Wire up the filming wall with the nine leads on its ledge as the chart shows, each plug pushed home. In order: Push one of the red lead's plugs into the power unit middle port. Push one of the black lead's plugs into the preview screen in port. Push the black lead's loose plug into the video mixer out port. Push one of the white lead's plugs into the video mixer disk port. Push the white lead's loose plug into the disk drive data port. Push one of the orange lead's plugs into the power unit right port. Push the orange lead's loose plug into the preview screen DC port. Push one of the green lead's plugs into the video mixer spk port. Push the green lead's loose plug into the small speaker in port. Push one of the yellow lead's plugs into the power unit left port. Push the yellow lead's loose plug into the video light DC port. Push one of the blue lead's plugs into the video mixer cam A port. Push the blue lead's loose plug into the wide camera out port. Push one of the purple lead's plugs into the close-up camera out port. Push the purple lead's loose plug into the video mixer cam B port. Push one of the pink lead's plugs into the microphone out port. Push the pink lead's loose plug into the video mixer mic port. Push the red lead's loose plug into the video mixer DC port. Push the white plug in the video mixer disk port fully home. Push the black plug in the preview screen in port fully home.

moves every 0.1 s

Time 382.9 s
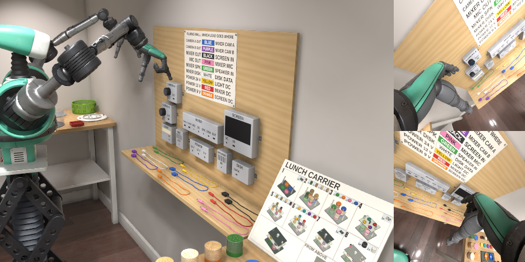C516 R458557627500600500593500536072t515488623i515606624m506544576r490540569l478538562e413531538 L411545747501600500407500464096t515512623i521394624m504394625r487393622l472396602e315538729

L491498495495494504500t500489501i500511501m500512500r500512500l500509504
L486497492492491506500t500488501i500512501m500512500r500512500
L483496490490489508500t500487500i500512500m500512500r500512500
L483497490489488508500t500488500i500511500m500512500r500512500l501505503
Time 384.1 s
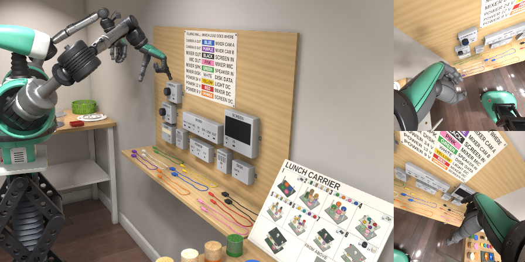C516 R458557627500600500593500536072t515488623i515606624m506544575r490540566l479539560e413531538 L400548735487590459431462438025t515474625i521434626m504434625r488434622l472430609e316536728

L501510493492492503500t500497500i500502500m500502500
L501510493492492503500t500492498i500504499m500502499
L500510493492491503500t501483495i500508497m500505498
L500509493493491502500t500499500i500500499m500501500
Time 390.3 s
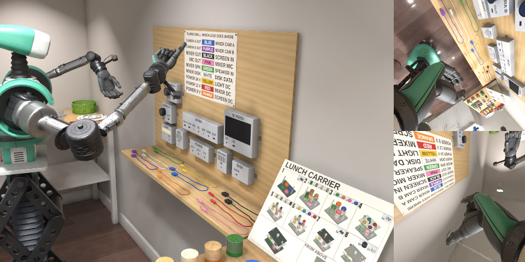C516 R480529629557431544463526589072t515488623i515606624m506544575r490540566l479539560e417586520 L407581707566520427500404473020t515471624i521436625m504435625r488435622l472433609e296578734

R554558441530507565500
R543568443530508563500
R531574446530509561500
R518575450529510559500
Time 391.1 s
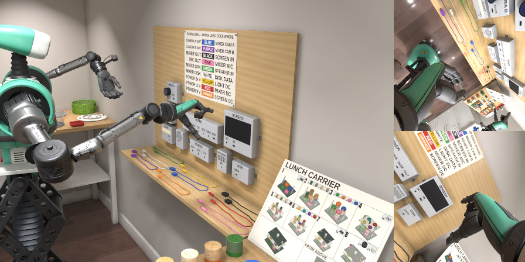C516 R503594584569570519547437562072t515488623i515606624m506544575r490540566l479539560e399596505 L407581707566520427500404473020t515471624i521436625m504435625r488435622l472433609e296578734

R489549463514511538500e487498491
R486539468512509533500e489496492
R483532473511507530500e491495493
R481525478511505528500e493495494
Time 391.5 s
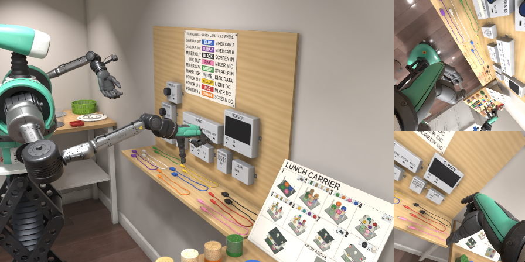C516 R497611572535590525578457545072t515488623i515606624m506544575r490540566l479539560e393594501 L407581707566520427500404473020t515471624i521436625m504435625r488435622l472433609e296578734

R481518482511504525500
R481513486510503522500
R482509490509502519500
R484506492508502516500e496494496
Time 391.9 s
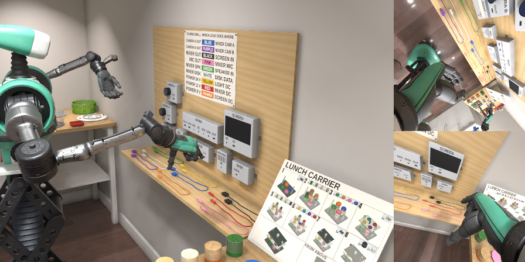C516 R487619565501592540592484535072t515488623i515606624m506544575r490540566l479539560e390593499 L407581707566520427500404473020t515471624i521436625m504435625r488435622l472433609e296578734

R486503494507501514500e496493496
R488501495506500512500e498496498
R491500496505500509500e499498499
R493500498503500506500e500497499
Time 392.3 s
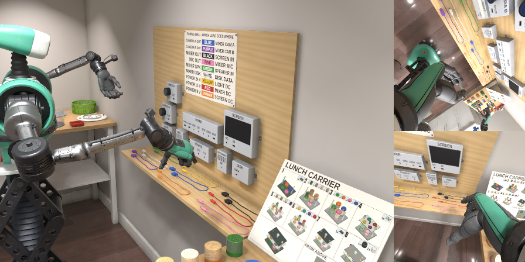C516 R482619563486587548594497533072t515488623i515606624m506544575r490540566l479539560e389591498 L407581707566520427500404473020t515471624i521436625m504435625r488435622l472433609e296578734

R496500499502500504500e499498499
R498499499e499498499
hold
hold
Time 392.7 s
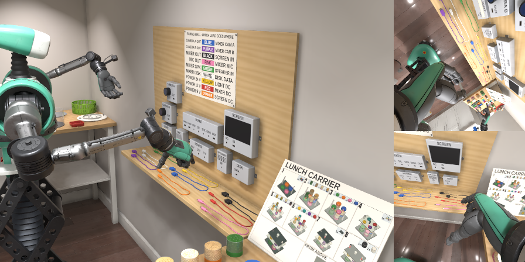C516 R480619562483585549594500533072t515488623i515606624m506544575r490540566l479539560e389590497 L407582707566520427500404473020t515471624i521436625m504435625r488435622l472433609e296578734

hold
B503503502
B510511508
B519521517
B527530524
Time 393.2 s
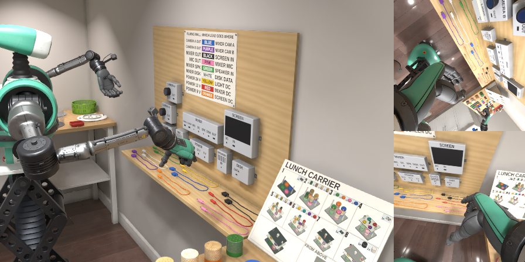C516 R483619570482585550594499535072t515488623i515606624m506544575r490540566l479539560e394591504 L406581712568521429500404472020t515471624i521436625m504435625r488435622l472433609e295578739

B533537529
B536542532
B537542533
B535539531
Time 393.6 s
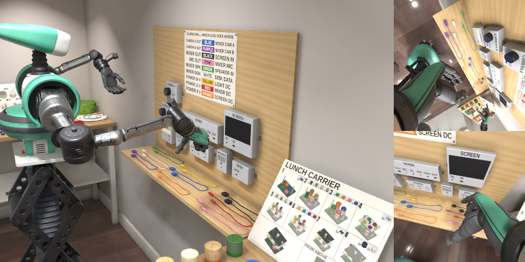C516 R494620607477585547590500543072t515488623i515606624m506544575r490540566l479539560e411590531 L405582743574520435503404473020t515471624i521436625m504435625r488435622l472433609e291578756

B530534527
B522526520
B514515512
hold
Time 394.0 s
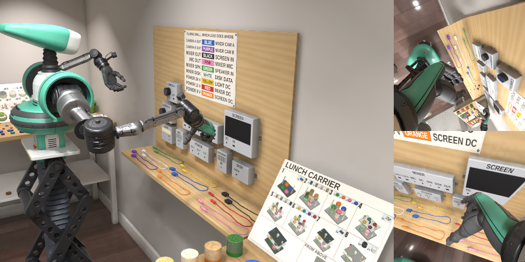C516 R499619630475586545587500549072t515488623i515606624m506544575r490540566l479539560e421590550 L403582760577520440504404474020t515471624i521436625m504435625r488435622l472433609e288578767

hold
hold
hold
hold
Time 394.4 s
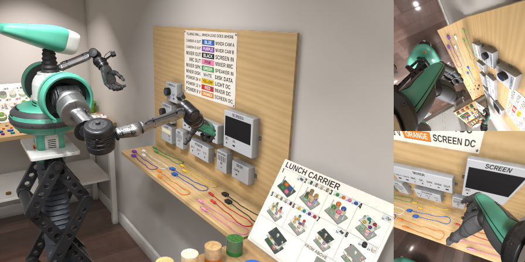C516 R499619629475585546587500549072t515488623i515606624m506544575r490540566l479539560e421590550 L402581759578520440504404473020t515471624i521436625m504435625r488435622l472433609e288578767

hold
hold
hold
hold
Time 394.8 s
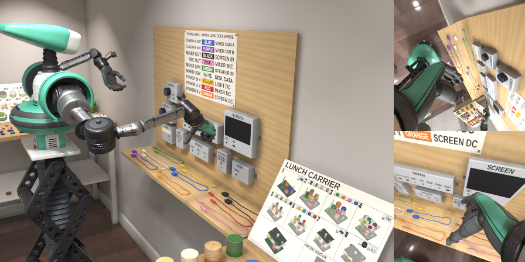C516 R500619631475585545587500549072t515488623i515606624m506544575r490540566l479539560e421590550 L402582761578520440504404473020t515471624i521436625m504435625r488435622l472433609e288578767

R502514500t500504501i500496501
R505530504t500510502i500491502
R508542506t500511501i500489501
R510547506t500511500i500487496
